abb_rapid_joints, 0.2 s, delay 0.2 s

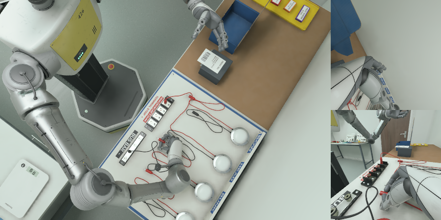R joints 76 48 -120 68 -11 68 95, 536 -189 12, -60 6 -80, 6 100 3, 0, tips 18 38 122, 19 60 123, 7 47 74, -11 44 65. L joints 11 42 9 125 -110 49 -82, 547 188 328, 30 -95 9, -90 -25 35, 104, tips 9 10 133, 25 -112 135, 6 -113 135, -11 -113 131. Torso joints 765. Base. Camera 568 -260 1093, -7 19 -98, 90 43 2
T_ROB_R: MoveAbsJ [76.1,48.4,-120.0,68.0,-10.9,67.5,95.4], vmax, fine, tool0;
T_ROB_R: g_MoveTo 0.0;
T_ROB_R: Set_thumb [17.5,37.6,122.4];
T_ROB_R: Set_index [19.1,60.2,123.1];
T_ROB_R: Set_middle [7.2,46.9,73.6];
T_ROB_R: Set_ring [-10.6,43.6,65.5];
T_ROB_L: MoveAbsJ [10.6,41.6,9.0,125.5,-109.7,49.4,-82.2], vmax, fine, tool0;
T_ROB_L: g_MoveTo 103.7;
T_ROB_L: Set_thumb [8.8,9.9,133.1];
T_ROB_L: Set_index [24.9,-112.5,134.8];
T_ROB_L: Set_middle [6.5,-112.5,135.3];
T_ROB_L: Set_ring [-11.4,-113.2,131.3];
Set_torso [764.7];
Set_base [0.0,0.0,0.0];

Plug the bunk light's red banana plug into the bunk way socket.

T_ROB_R: MoveAbsJ [78.0,52.5,-117.0,74.5,-13.8,66.0,90.0], vmax, fine, tool0;
T_ROB_R: Set_thumb [17.5,43.5,120.4];
T_ROB_R: Set_index [20.1,55.1,120.1];
T_ROB_R: Set_middle [7.3,46.9,68.8];
T_ROB_R: Set_ring [-10.6,44.6,62.5];
T_ROB_L: MoveAbsJ [10.6,41.6,9.0,125.6,-109.7,49.4,-82.2], vmax, fine, tool0;
Set_base [0.0,0.1,0.0];
